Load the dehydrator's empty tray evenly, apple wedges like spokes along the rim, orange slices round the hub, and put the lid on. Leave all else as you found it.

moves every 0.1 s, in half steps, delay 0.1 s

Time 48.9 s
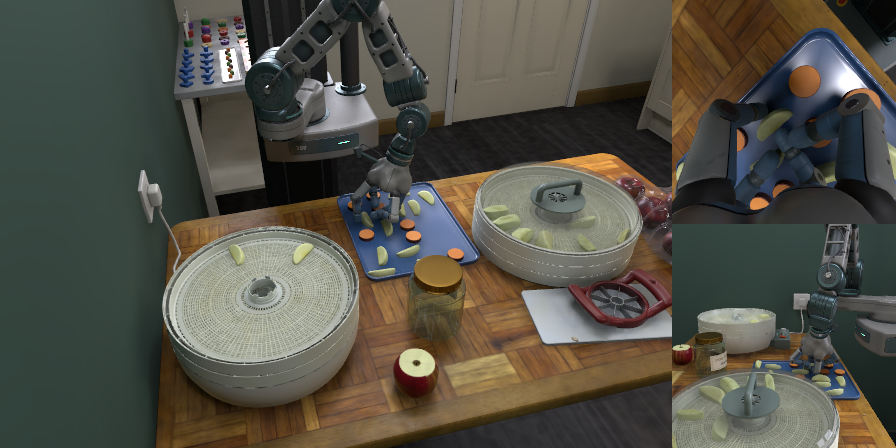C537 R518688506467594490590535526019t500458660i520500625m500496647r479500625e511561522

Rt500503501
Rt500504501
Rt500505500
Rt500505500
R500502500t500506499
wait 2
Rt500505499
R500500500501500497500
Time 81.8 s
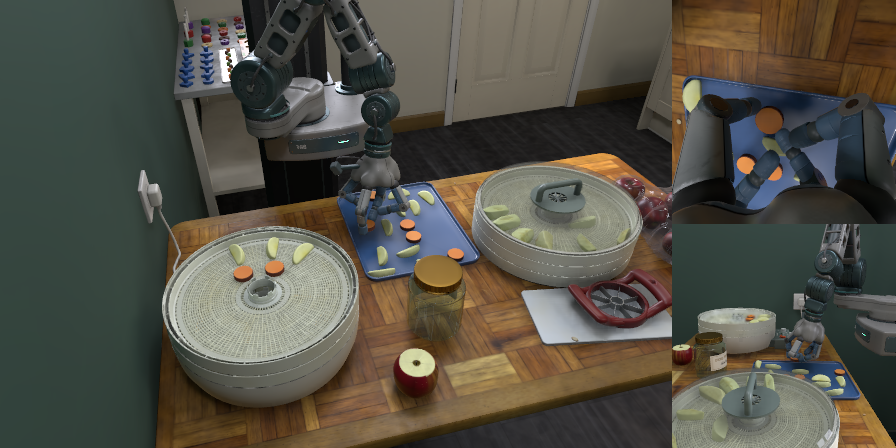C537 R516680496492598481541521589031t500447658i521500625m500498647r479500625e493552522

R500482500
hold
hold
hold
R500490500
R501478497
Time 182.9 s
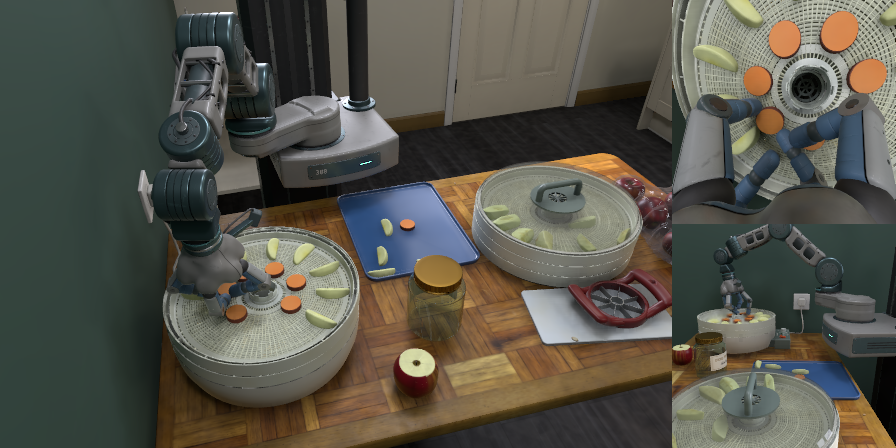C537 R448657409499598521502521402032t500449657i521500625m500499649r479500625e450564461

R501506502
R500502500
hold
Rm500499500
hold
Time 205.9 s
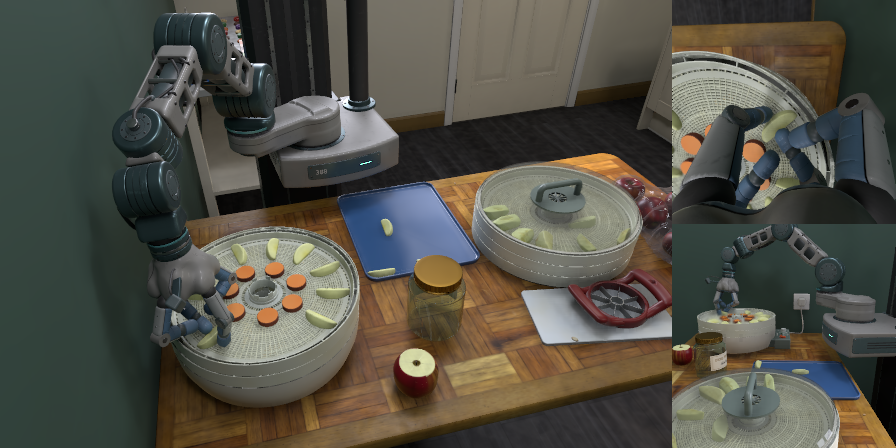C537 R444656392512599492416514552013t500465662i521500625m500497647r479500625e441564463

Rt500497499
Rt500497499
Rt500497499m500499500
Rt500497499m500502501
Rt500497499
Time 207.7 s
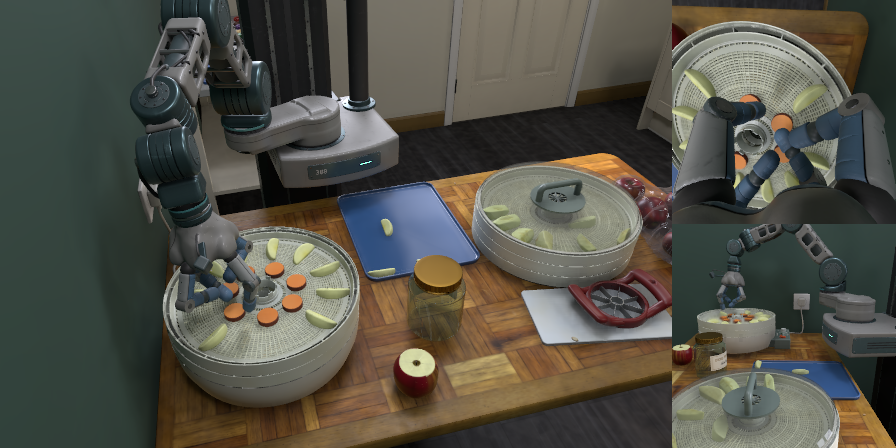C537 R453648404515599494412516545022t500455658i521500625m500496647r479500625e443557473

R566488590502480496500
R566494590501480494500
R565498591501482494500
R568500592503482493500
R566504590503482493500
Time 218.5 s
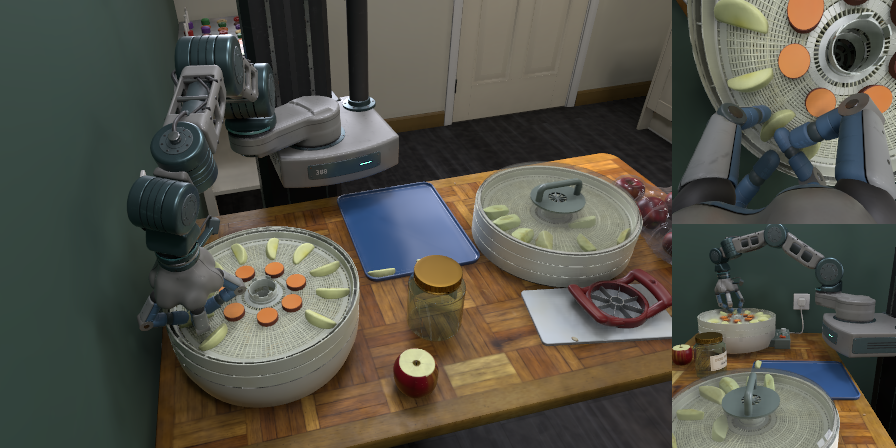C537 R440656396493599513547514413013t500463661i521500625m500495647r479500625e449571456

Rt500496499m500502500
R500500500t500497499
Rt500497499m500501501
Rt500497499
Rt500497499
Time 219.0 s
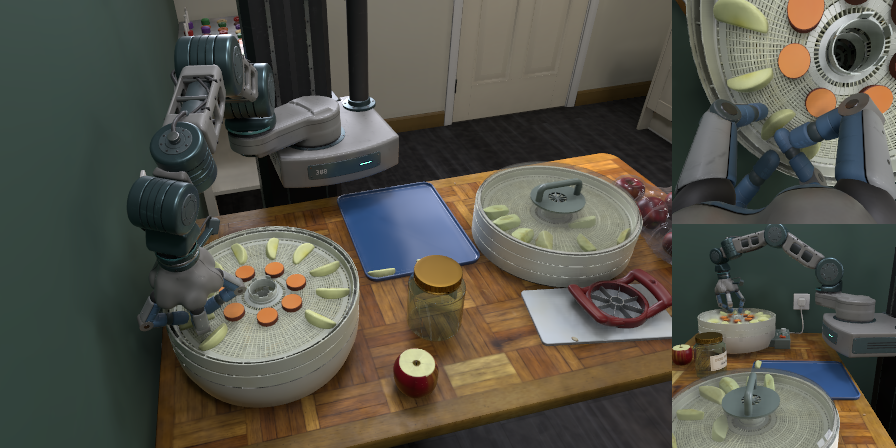C537 R439656396494599513547514413019t500458659i521500625m500496646r479500625e449571457

Rt500497499
hold
R500494500
R503484501500498500500t500500499
R510472508499492498500
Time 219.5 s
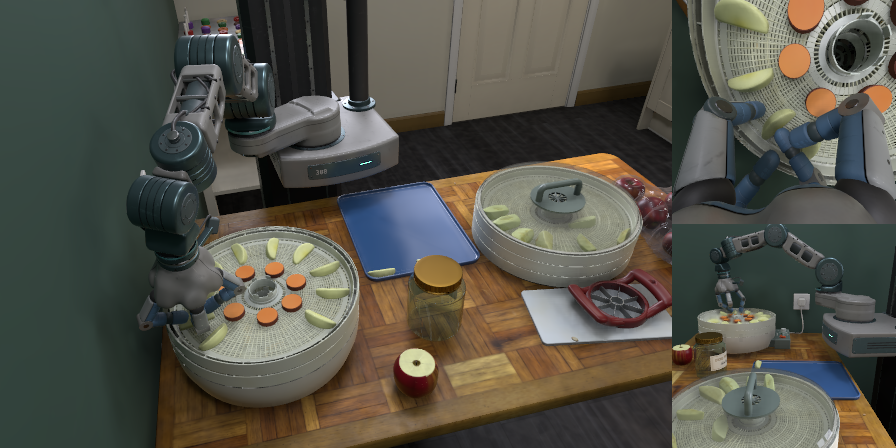C537 R439656396494599513547514413023t500454658i521500625m500496647r479500625e449571457

R523460516499484498500
R534456525496476498500
R546460532495468496500
R549468537497464495500
R552476537497462495500
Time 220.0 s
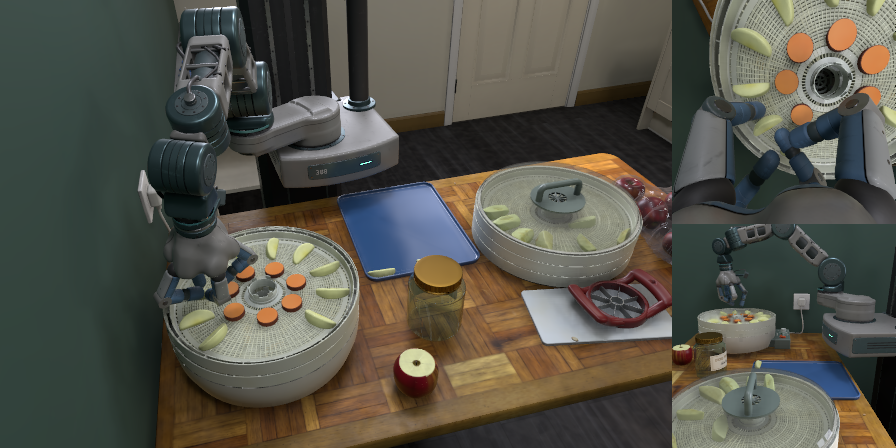C537 R448646402494599508564510424022t500455657i521500625m500496647r479500625e451563464

R555482538497460495500
R555486538497460495500
R553490539496460498500e510480546
R555492538496460498500
R553494539496460498500
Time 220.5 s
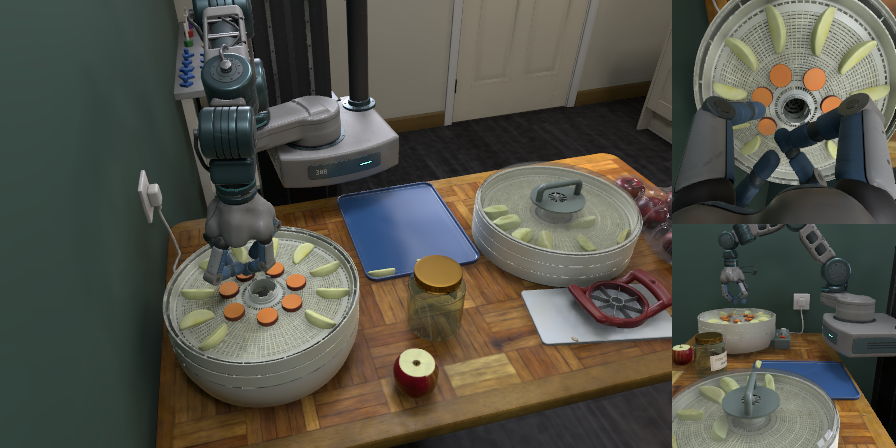C537 R462642412494600502587506451022t500455657i521500625m500496647r479500625e454555477

R553496539496462498500
R555498538496462498500
R555498538496460498500
R555500538494460499500
R553502539496460501500
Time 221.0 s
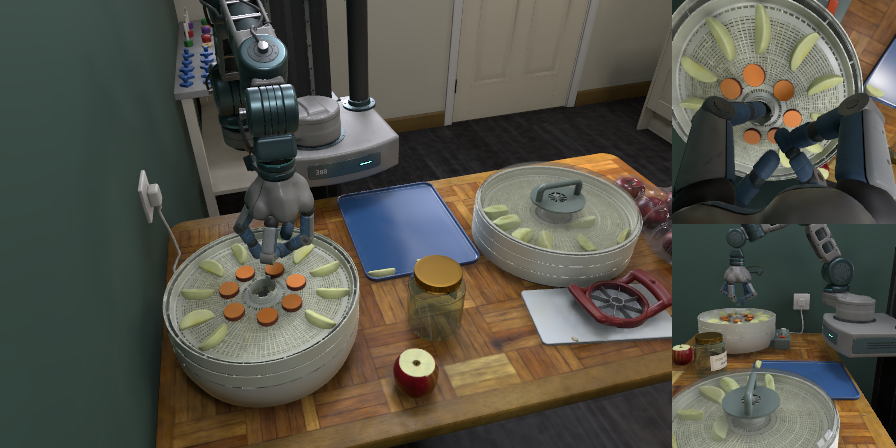C537 R476641422496600496599503485022t500455657i521500625m500496647r479500625e456550487

R553504539496462501500
R554504536496462501500
R555506538494460502500
R555508538495460503500
R553508539495460503500
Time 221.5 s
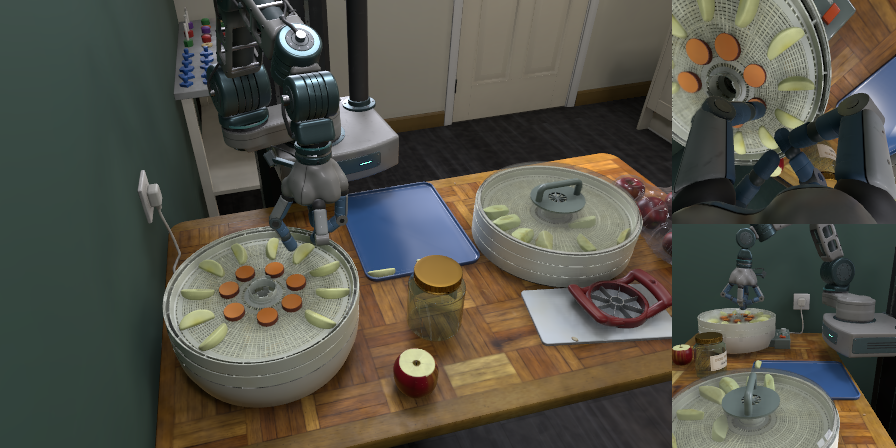C537 R490643432497599490598505521022t500455657i521500625m500496647r479500625e460547494

R553510539495462503500
R555510538495462503500e515502521
R555512538493462505500
R553514539493460505500
R555516538493460505500
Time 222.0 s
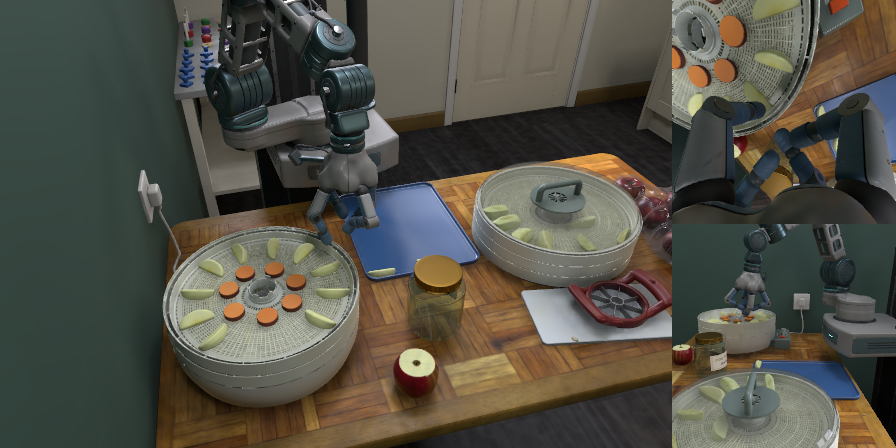C537 R504645442498599483584511553022t500455657i521500625m500496647r479500625e464546499

R555516538495462506500
R553518539495462506500
R553520539495462506500
R553522539493460507500
R555524538493460507500
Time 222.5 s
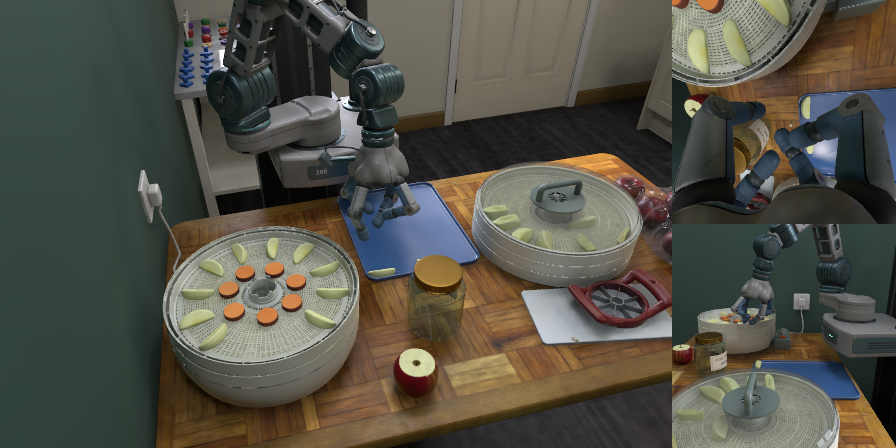C537 R518650451500597478560518578022t500455657i521500625m500496647r479500625e470546501

R555528538493462507500
R552532537494464509500
R553534539494462509500
R555538538492462510500e558510497
R555544538492462510500e569512494
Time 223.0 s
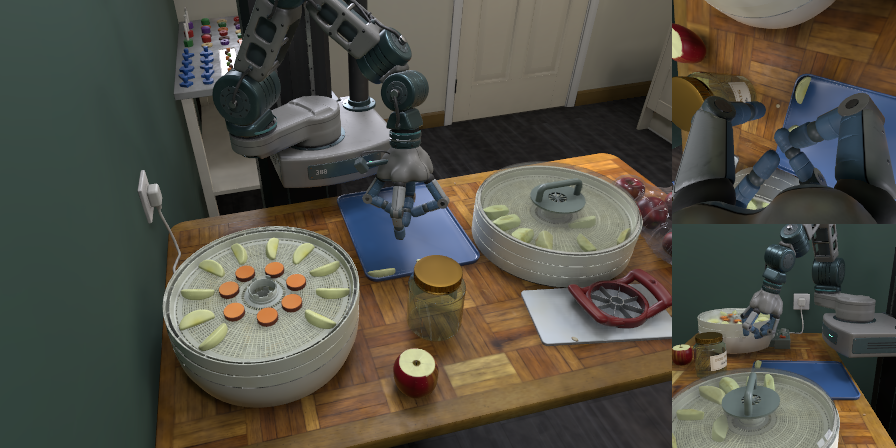C537 R532658461501596472528527592022t500455657i521500625m500496647r479500625e481548501

R551554536492464510500
R548564535494466509500
R537568530496472508500
R527564518496482505500
R514550510497490502500
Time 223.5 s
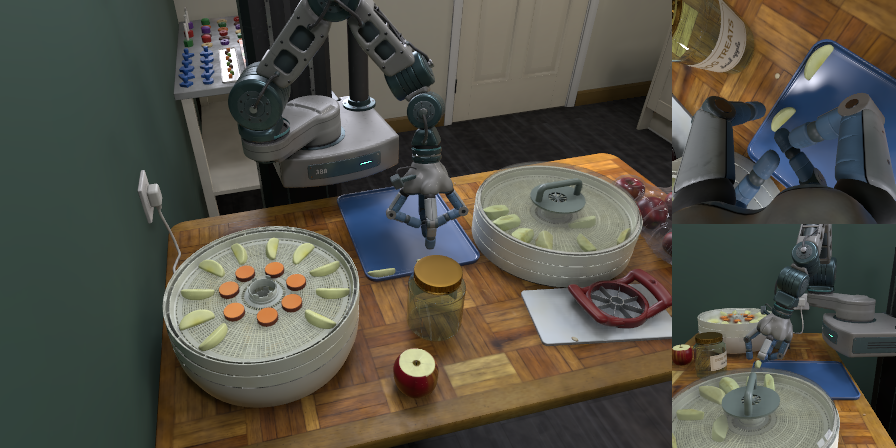C537 R544674470501594467497533594022t500455657i521500625m500496647r479500625e500555502

R505534504
R501518502
hold
hold
hold
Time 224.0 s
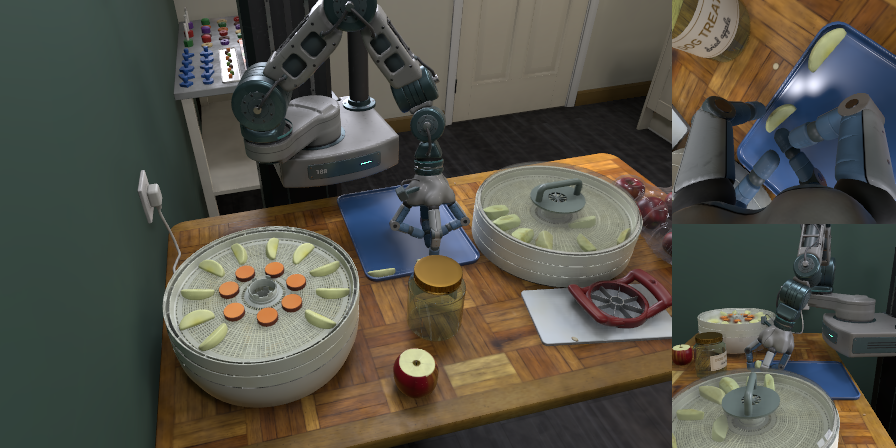C537 R546680471502594465495535594022t500455657i521500625m500496647r479500625e507559502

hold
R500510500
R498520501
R498526501
R499524503
R500518510
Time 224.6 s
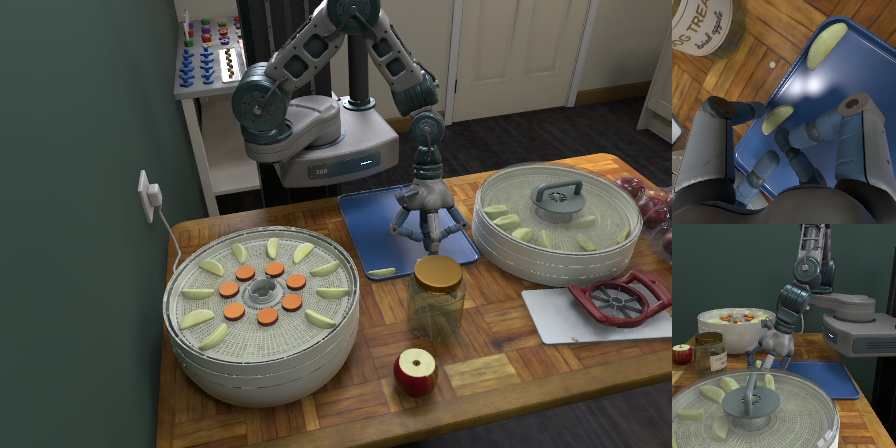C537 R545684471502594466495535594022t500455657i521500625m500496647r479500625e509561502

R500512517
R499508516
R500508510e514504503
R499506503
hold
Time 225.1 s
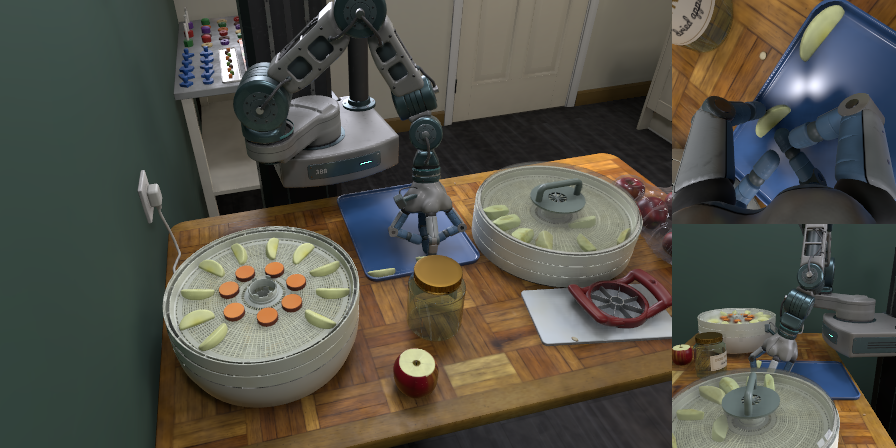C537 R545687474502594465495535594023t500454657i521500625m500496647r479500625e512563503

R500500500
hold
hold
Rt500503502
hold
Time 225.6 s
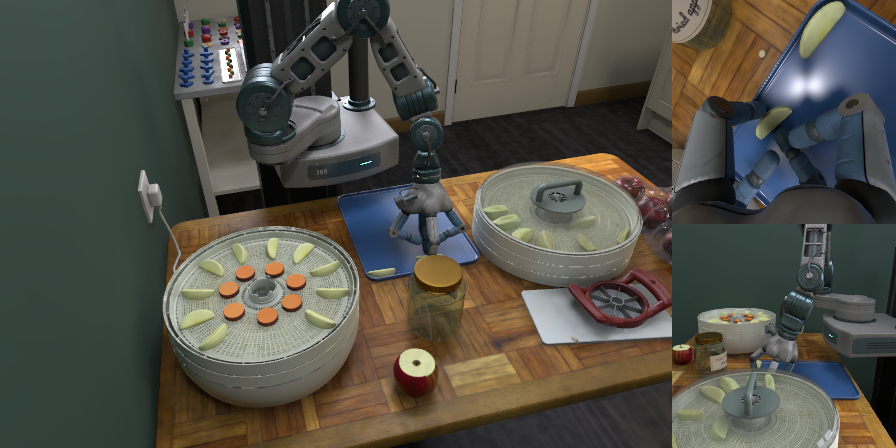C537 R545687474502594466495535594023t500454657i521500625m500496647r479500625e512563503

hold
Rt500503501
Rt500503501
Rt500503501
Rt500503501
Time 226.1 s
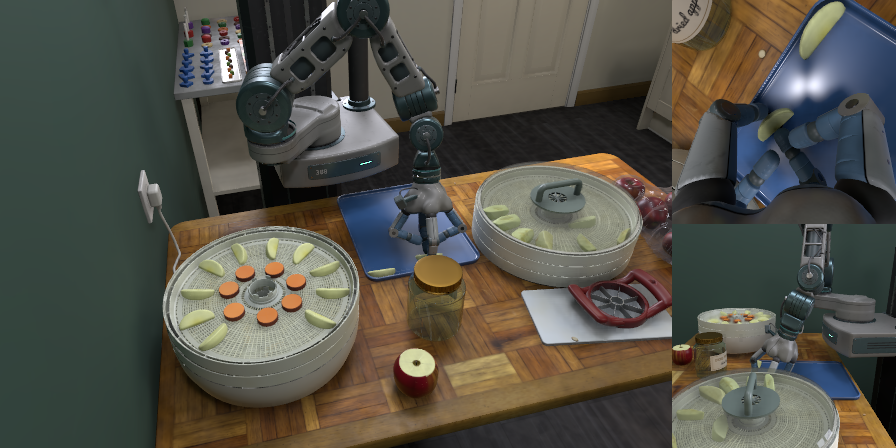C537 R545687474502594466495535594018t500459660i521500625m500496647r479500625e512563503

Rt500504501
Rt500504500
Rt500505500
Rt500506500
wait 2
R498498501t500504499
R498494501
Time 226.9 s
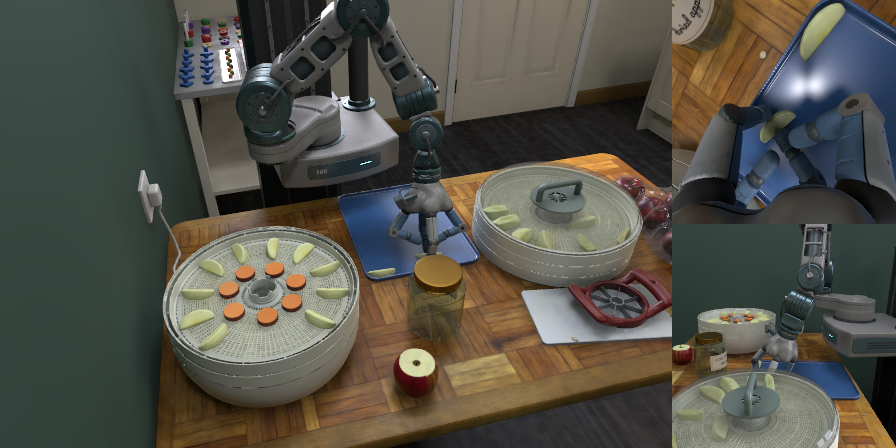C537 R545687474502594465495535594013t500464662i521500625m500496647r479500625e512563503

R500486500
R500476500m500498499
R500468500t500503500m500496498
R502462499t500504500m500496497
R500464500
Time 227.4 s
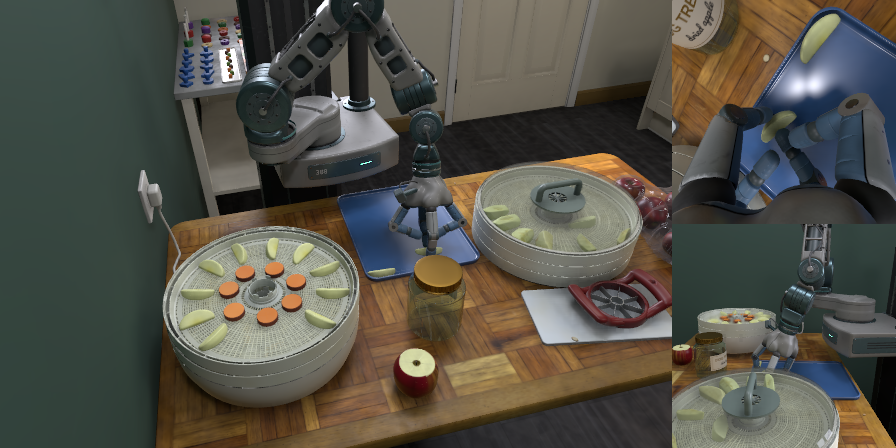C537 R545682474502594466495535594012t500466661i521500625m500498648r479500625e509560503

R500470500
R499484498
hold
R500500500
hold
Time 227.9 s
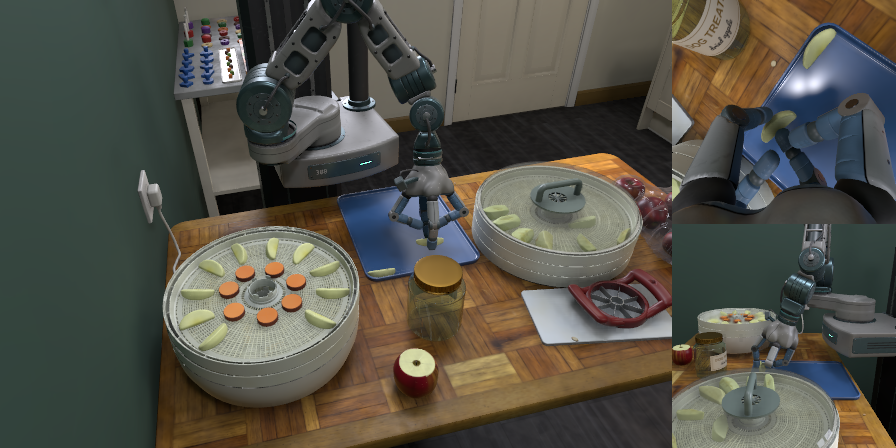C537 R545676474502594466495535594012t500466662i521500625m500497648r479500625e505556503

hold
R497490495500502500500
R492480488502504499500
R479466473503510498500
R469456458504516499500
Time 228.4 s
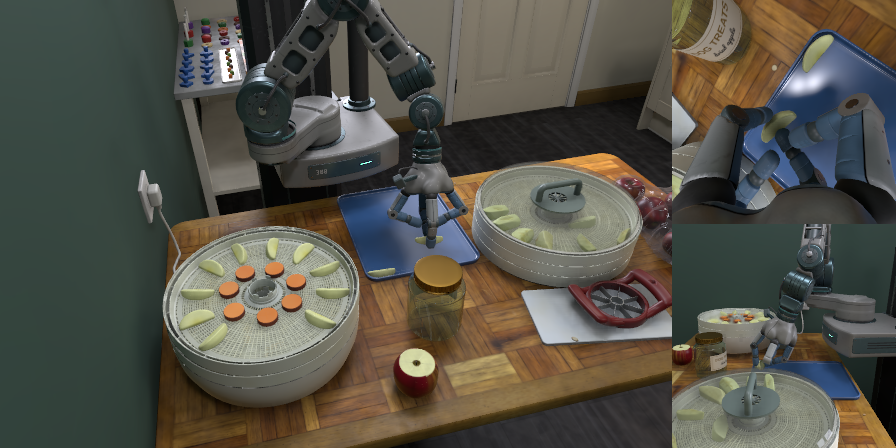C537 R544674472502594466497534594012t500466662i521500625m500497648r479500625e504555502

R454446439506524498500
R445444426505528497500
R438444419505532497500
R437446415506534498500
R437450412506534498500
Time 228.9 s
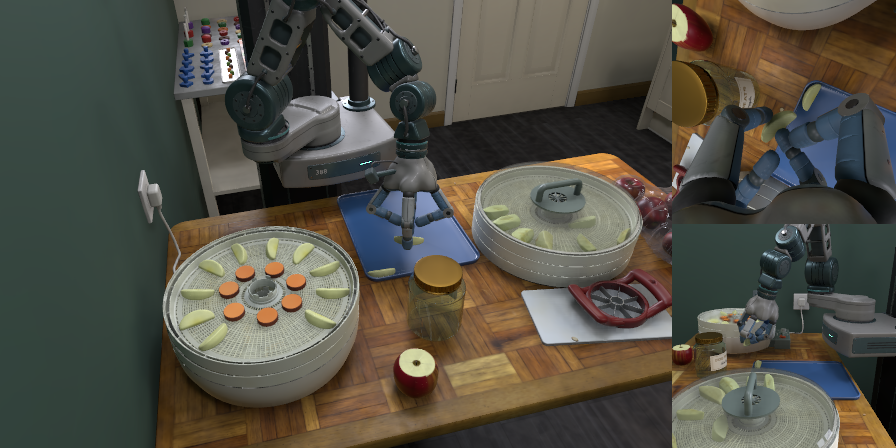C537 R531660455497596471520529594012t500466662i521500625m500497648r479500625e489548496

R435454411504534499500
R433456413503534498500
R435458411503534498500
R434464410503536501500e480512470
R434468410503536501500
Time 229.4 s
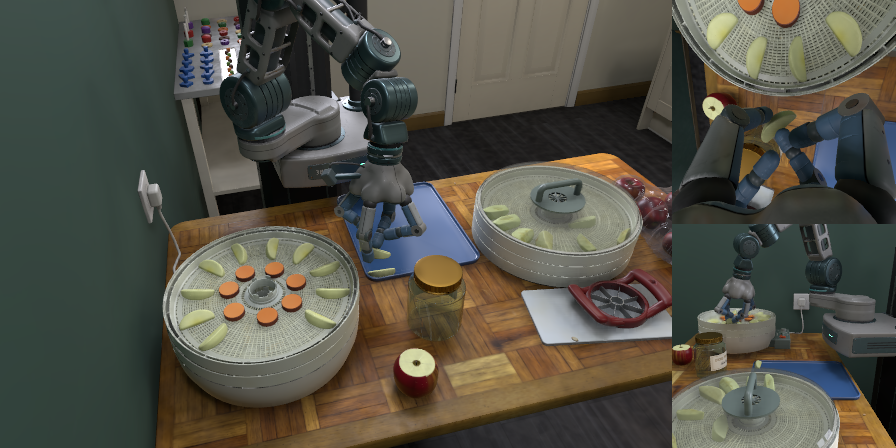C537 R514648431491597478548524584012t500466662i521500625m500497648r479500625e478546490

R431472409503536501500
R431478406501536502500
R431488406501536502500
R431496406499536503500
R435512411499534503500
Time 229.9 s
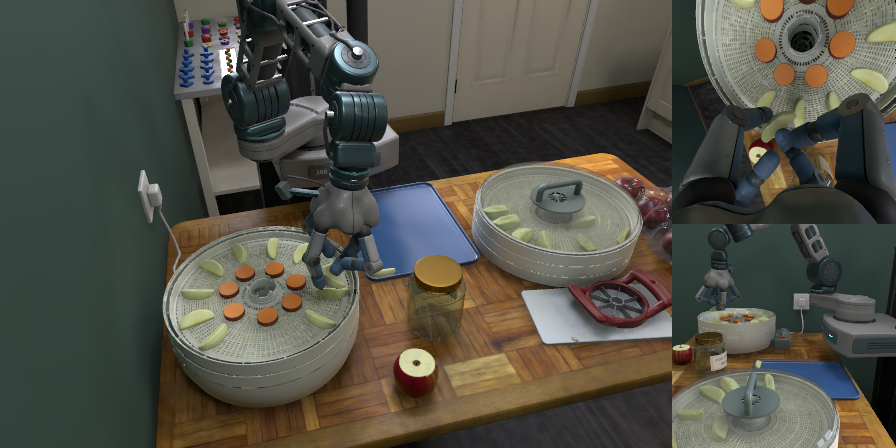C537 R495642407484597485573522564012t500466662i521500625m500497648r479500625e476551477

R443528423499530503500
R456542443499524503500
R469550458497516502500
R484550477497508502500
R492544488498504501500
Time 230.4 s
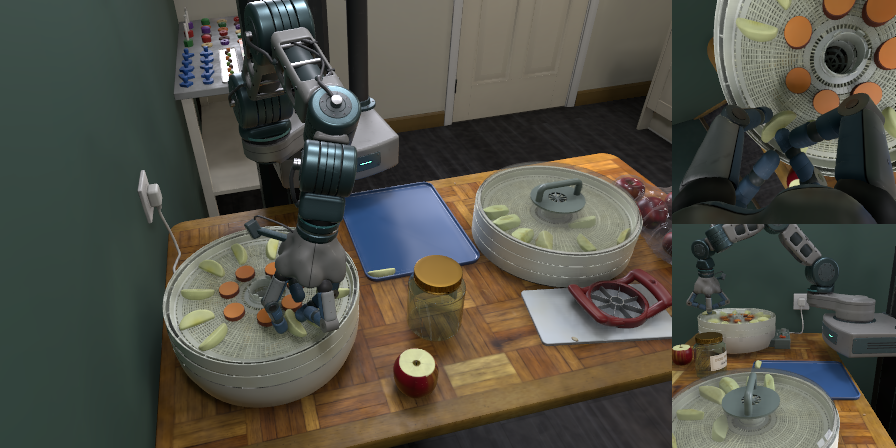C537 R483651391479597489585524547012t500466662i521500625m500497648r479500625e478560461

R498530497
R499520498
hold
R501504502500500500500m500498499
Rm500497498
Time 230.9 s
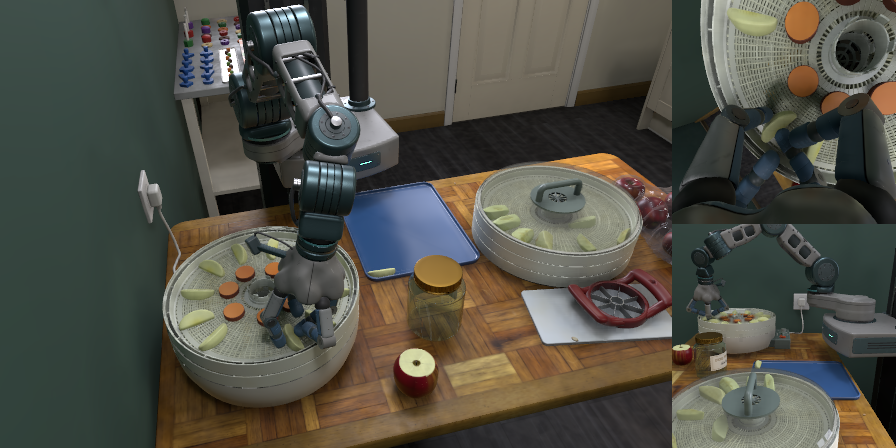C537 R482657390478597489586524546012t500466662i521500625m500497648r479500625e479563459

Rm500496497
hold
Rt500497499
hold
Rt500497499m500496497
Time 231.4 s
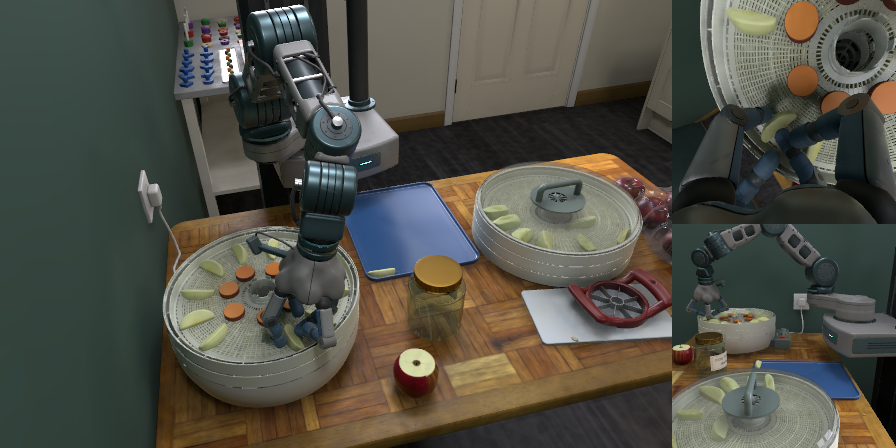C537 R483657390478597489586525545013t500465661i521500625m500497647r479500625e479563459

Rt500497499m500497497
Rt500497499m500498498
Rt500497499m500499499
Rt500497499m500501501
Rt500497499m500502502
Rt500497499
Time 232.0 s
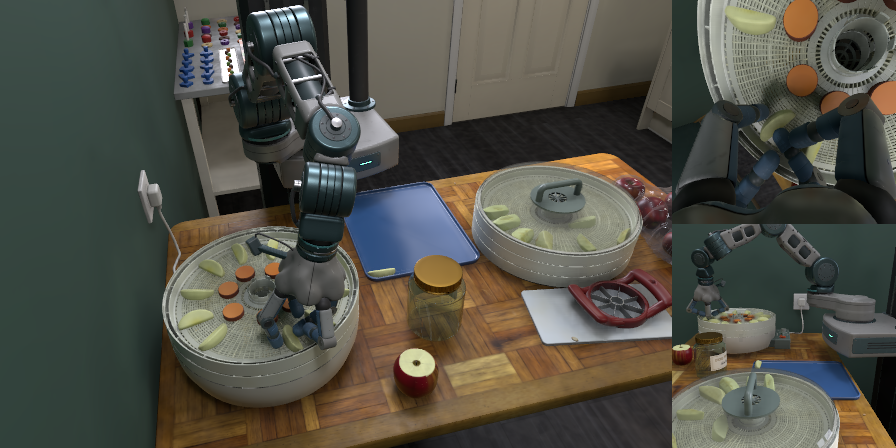C537 R482657390478597489586524546016t500459659i521500625m500494645r479500625e479563459

Rt500497499
Rt500497499
Rt500498499
hold
R500498500
R501490502e496502505
R506480505500498500500
R520470515499490498500
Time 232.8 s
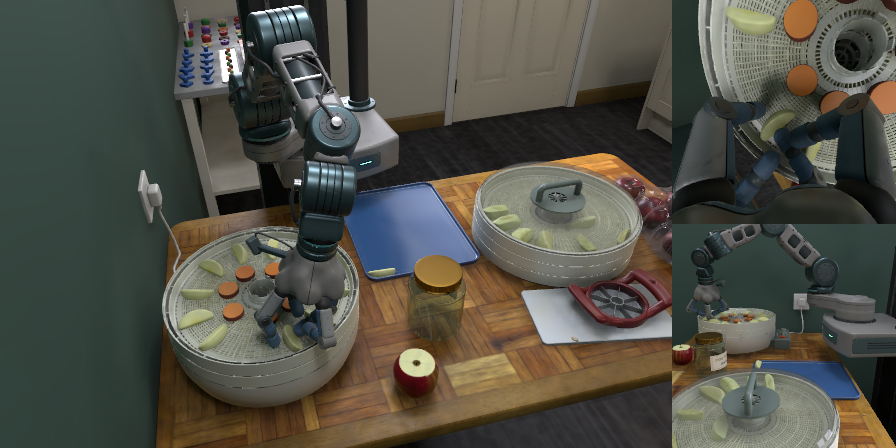C537 R483657390478597489586524546022t500455658i521500625m500496646r479500625e478563459

R538462527501482497500
R553462542501472497500
R560470553501466497500
R563478561501464497500
R561486565499464498500
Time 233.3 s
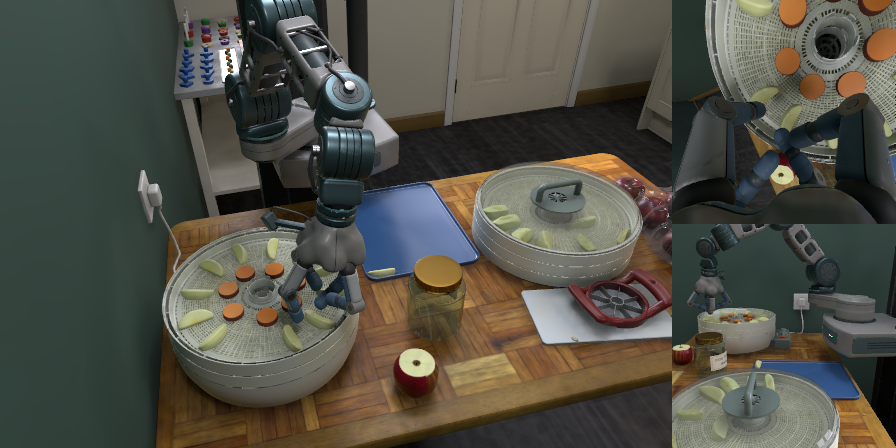C537 R493648399483597485576523561022t500455658i521500625m500496646r479500625e478556468

R555492567499462498500
R551498567499462498500
R546502571499462498500
R542506573497464499500
R536510574498464501500
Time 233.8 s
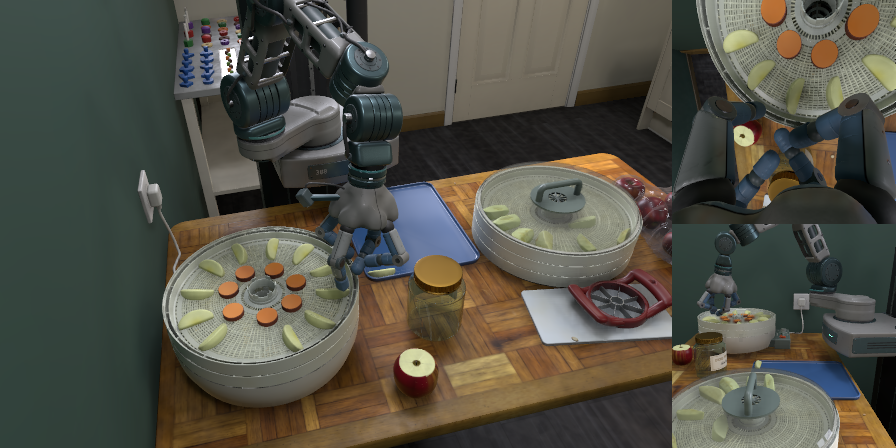C537 R507647416490597479551523583022t500455658i521500625m500496646r479500625e478549481

R533516577498464501500
R530522579496462501500
R525526582496462501500e489494541
R519532584496464501500e490494538
R514542585494464502500e498498536
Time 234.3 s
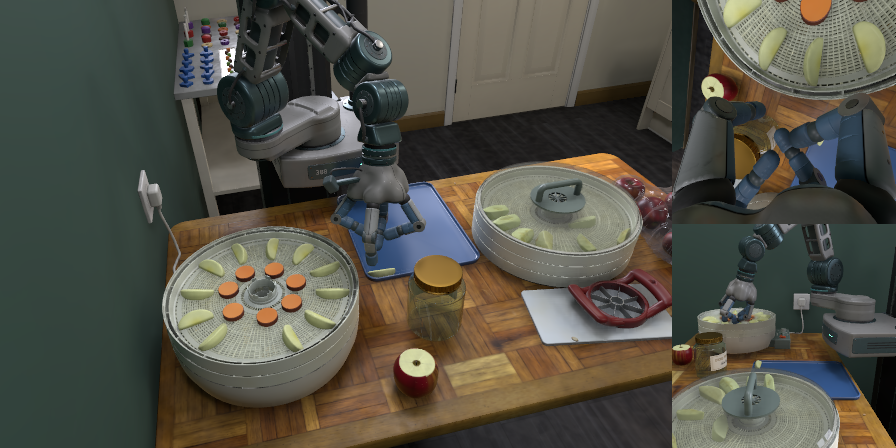C537 R516651436497596473521527594022t500455658i521500625m500496646r479500625e475546493

R510554585495464503500
R505566586495466503500
R502574571494472502500
R500576553497480502500
R498570533498488501500
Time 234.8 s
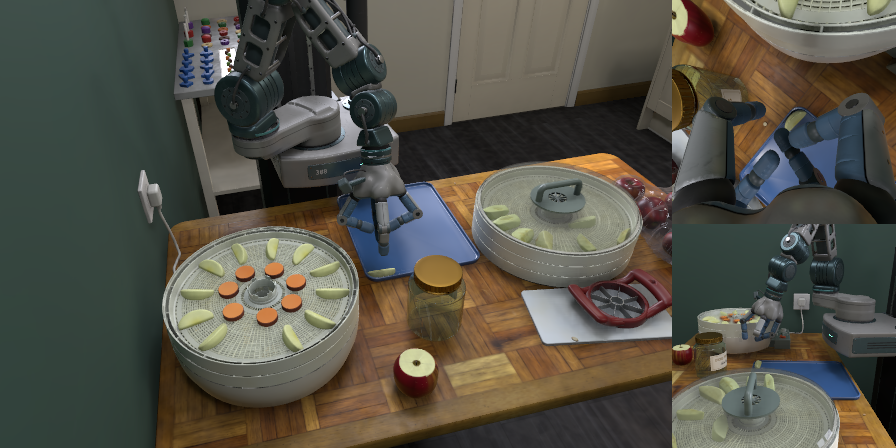C537 R518666458504594467491533594022t500455658i521500625m500496646r479500625e479547499

R500558517498494501500
R500540507500496500500
R499524503
R498510501
hold
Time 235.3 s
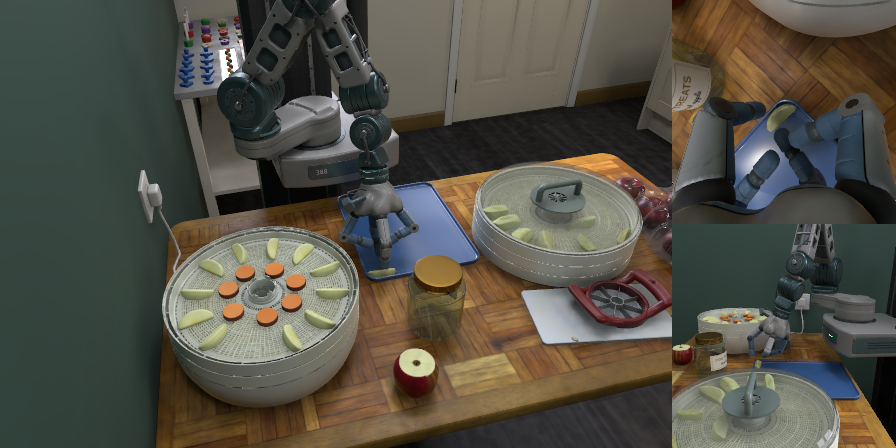C537 R518680463505594467485534593022t500455658i521500625m500496646r479500625e490552498

hold
R500500500
hold
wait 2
R500510500e503508501
R500522500e515520497
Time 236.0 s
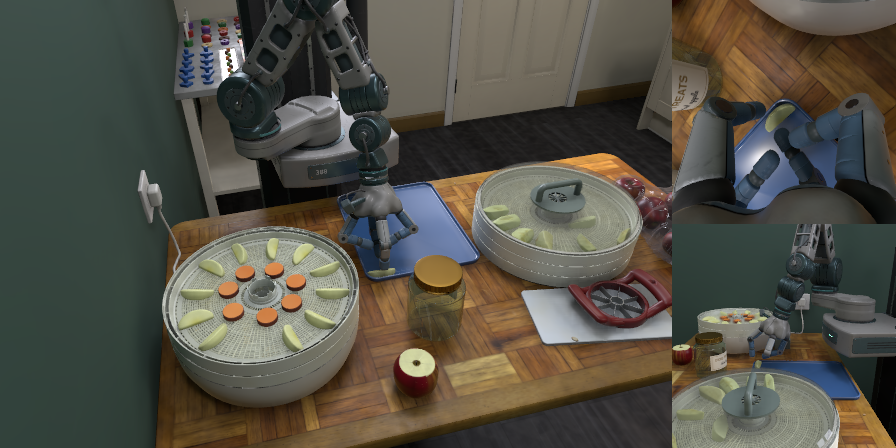C537 R518680463506594467485534593022t500455658i521500625m500496646r479500625e490553498

R500530500499498498500e523524494
R499528503e521518495
R499518513500500500500e515514504
R496508522
R496506519
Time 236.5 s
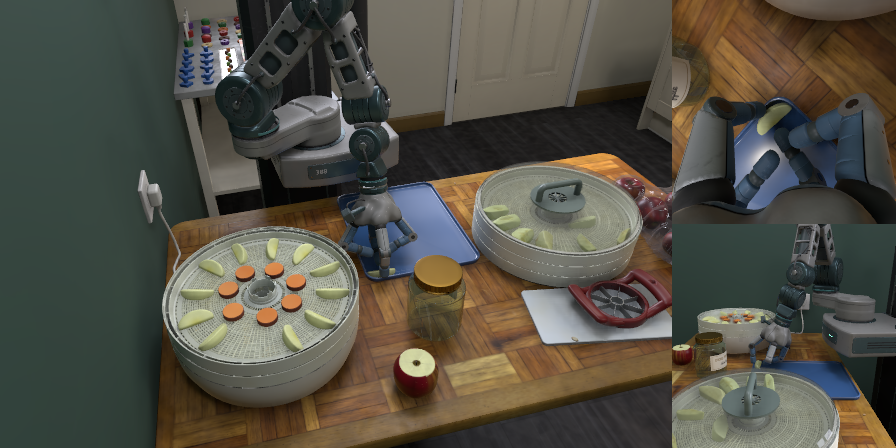C537 R518686464506594466484534593022t500455658i521500625m500496646r479500625e495557497

R496508512
R499506506
hold
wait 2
Rt500503501
hold
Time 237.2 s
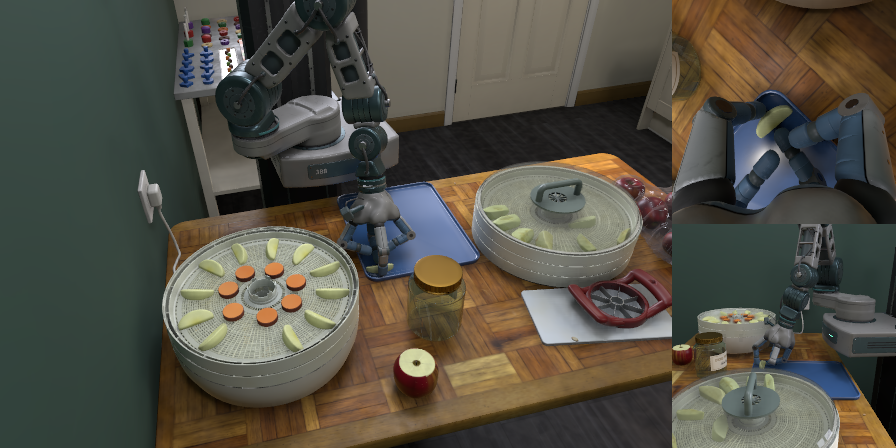C537 R517687467506594466484534593022t500455658i521500625m500496646r479500625e496558499

Rt500503501
Rt500503501
Rt500503501
Rt500503501
Rt500503501
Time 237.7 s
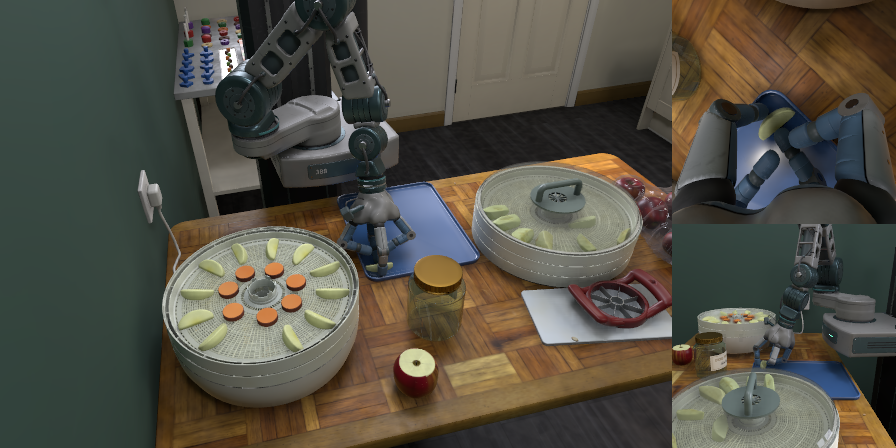C537 R517687467506594466484534593017t500459659i521500625m500496646r479500625e496558499

Rt500503501
Rt500504501
Rt500504500
Rt500505500
Rt500505500m500501501
R500502500t500505500
R500500500m500501501
R500498500m500501500
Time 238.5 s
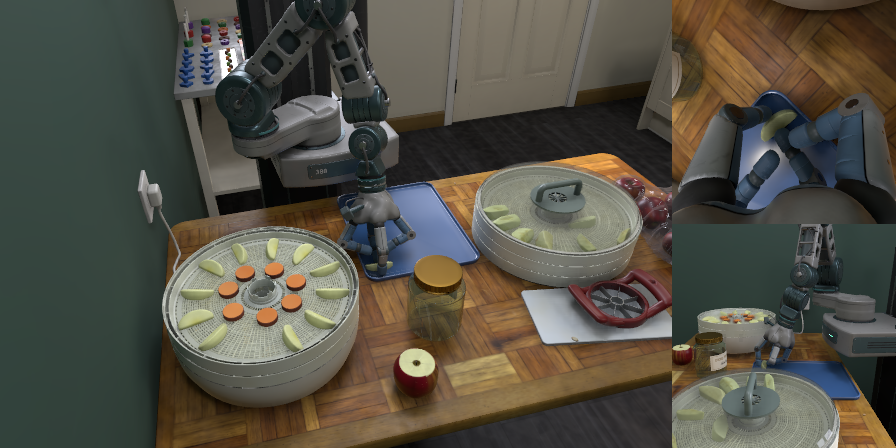C537 R518687467506594466485534593013t500464662i521500625m500496647r479500625e496557499

R500490500
R498480501m500499499
R500472500
R500466500
R500464500
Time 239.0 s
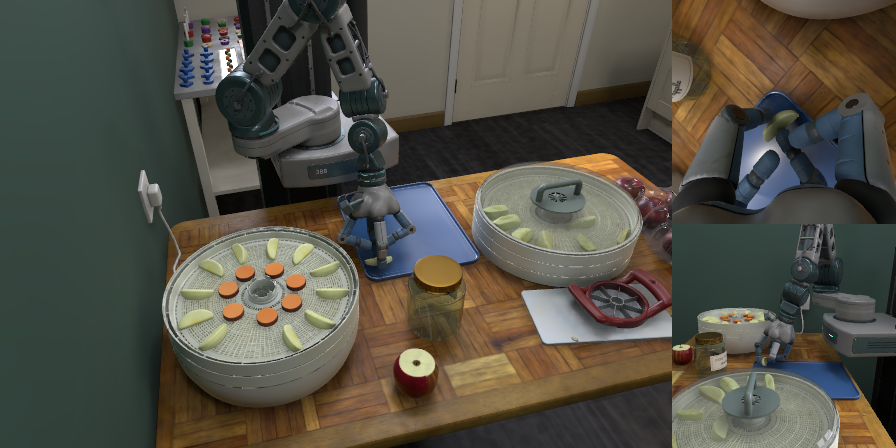C537 R518682467506594466484534593013t500467661i521500625m500498648r479500625e493555500

R500466500
R500476500
hold
R500498500
hold
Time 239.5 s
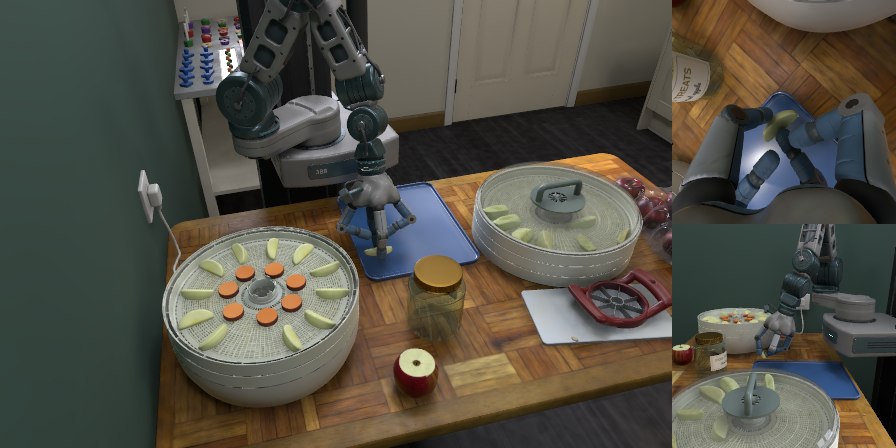C537 R517676467506594467484534593013t500467661i521500625m500498648r479500625e487550501

hold
R500490500
R499476498
R497454495500502500500
R495436489502506499500
R486418476503514498500
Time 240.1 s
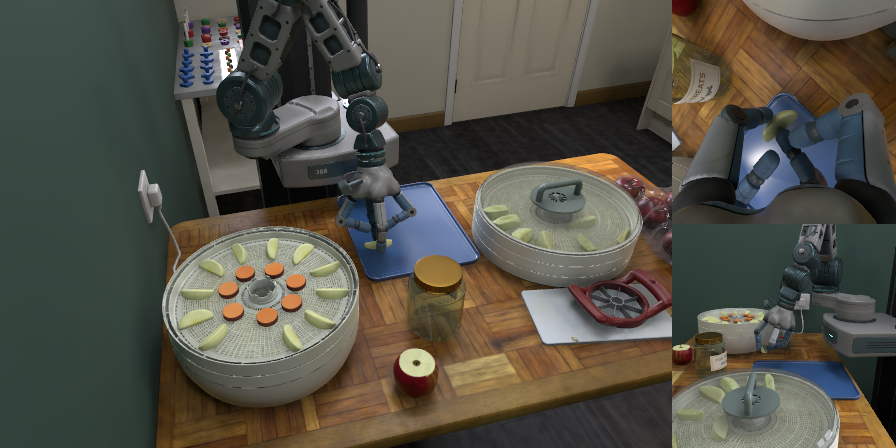C537 R517670466506594466485534593013t500467661i521500625m500498648r479500625e482547502

R477408460505524497500
R469416448508530497500
R467432440509534496500
R463450435509538496500
R462462437508538497500
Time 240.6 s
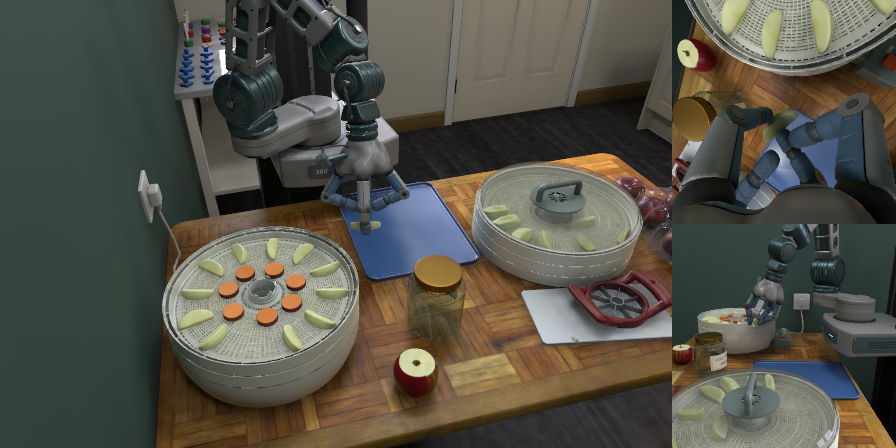C537 R510649454502596472509528595013t500467661i521500625m500498648r479500625e464541504

R462474437506538498500
R464480437505538497500
R464484437505538497500
R463488435506538498500e510514472
R463494435504538499500
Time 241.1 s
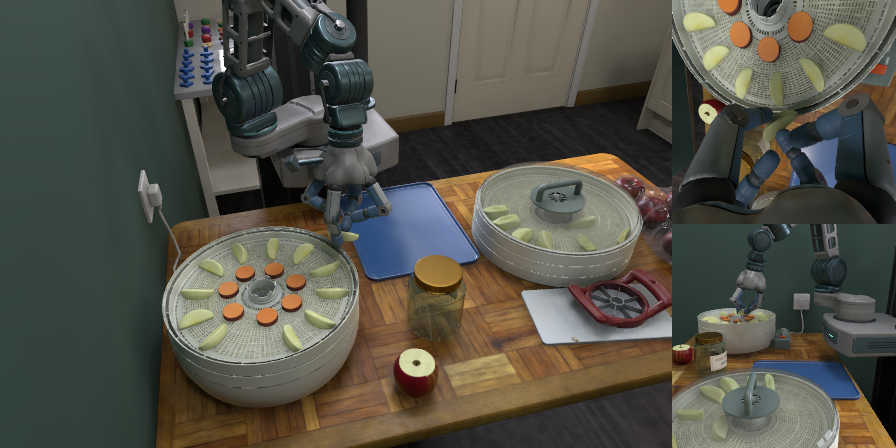C537 R500643438496598478542521588013t500467661i521500625m500498648r479500625e463542500

R463498438504538499500
R464500437503538501500
R464502437503538501500
R463504438503538501500
R463506438503538501500
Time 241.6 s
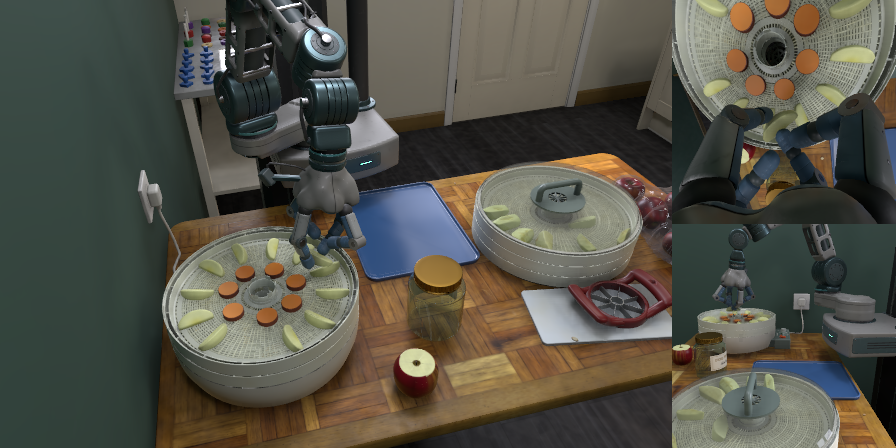C537 R490643422490598485570518569013t500467661i521500625m500498648r479500625e466546489

R464508437501538502500
R464512437501538504500
R463514438501538504500
R463516438501538504500
R464518437499538503500
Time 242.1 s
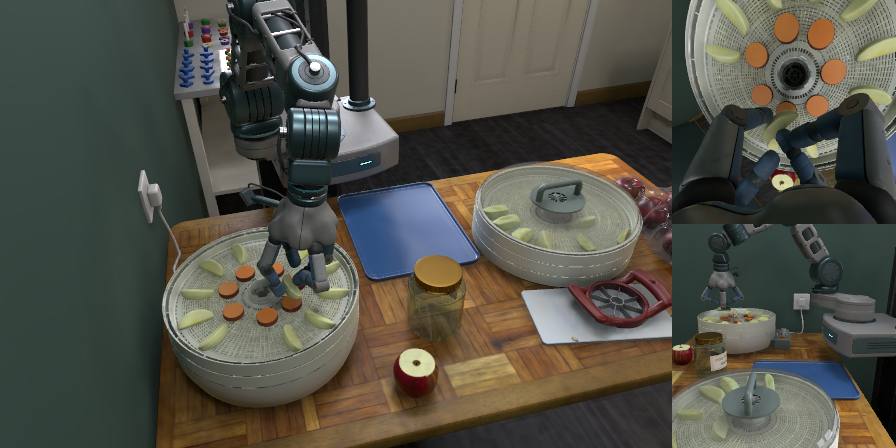C537 R481645405484598492589518541013t500467661i521500625m500498648r479500625e470552474

R464520437498536504500
R465522442499534506500
R469524448499532506500
R474524455499528506500
R478522461498524504500
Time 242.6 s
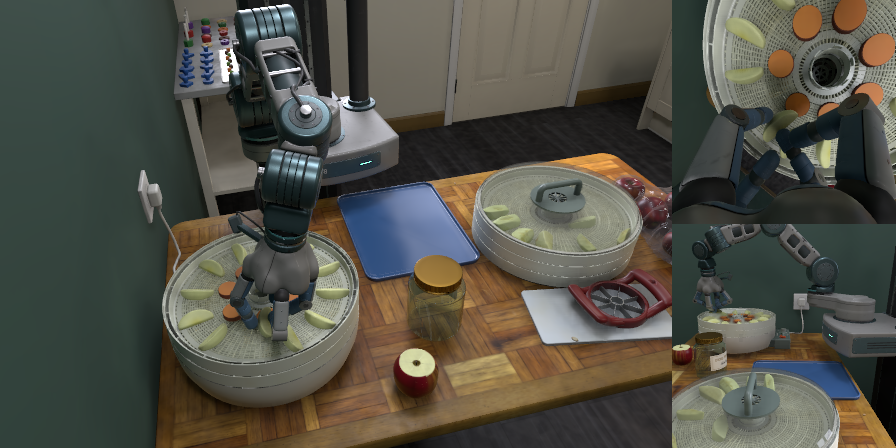C537 R472651390479598499597521511013t500467661i521500625m500498648r479500625e474562458

R481522469498518504500
R486522476498514504500
R492518484
R495514493498504501500e497518495
Re496512498
